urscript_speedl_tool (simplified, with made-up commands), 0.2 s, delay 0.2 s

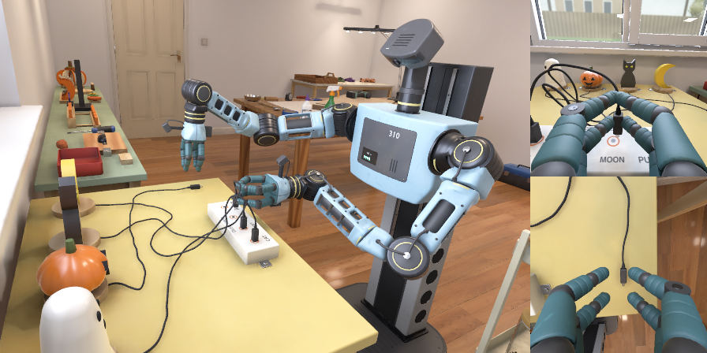R -202 352 993, -7 100 -4, -38 1 93, 22, tips 19 -19 131, 19 19 131, -19 19 131, -19 -19 131. L -40 341 780, -89 -4 -46, -46 -2 89, 0, tips 18 2 128, 19 -6 131, -19 -11 131, -19 10 131. Base. Camera 1187, 2 35 94, 100 -7 0

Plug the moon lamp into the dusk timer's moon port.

right: speedl(in_tool([0.001, -0.003, 0.001, 0.00, 0.00, 0.00]), a=5)
right: rq_move(204)
right: set_thumb([0.000, 0.000, 0.000])
right: set_index([0.000, 0.000, 0.000])
right: set_middle([0.000, 0.000, 0.000])
right: set_ring([0.000, 0.000, 0.000])
left: speedl(in_tool([0.000, 0.000, 0.000, 0.00, 0.00, 0.00]), a=5)
left: rq_move(255)
left: set_thumb([0.000, 0.000, 0.000])
left: set_index([0.000, 0.000, 0.000])
left: set_middle([0.000, 0.000, 0.000])
left: set_ring([0.000, 0.000, 0.000])
set_base([0.000, 0.000, 0.00])
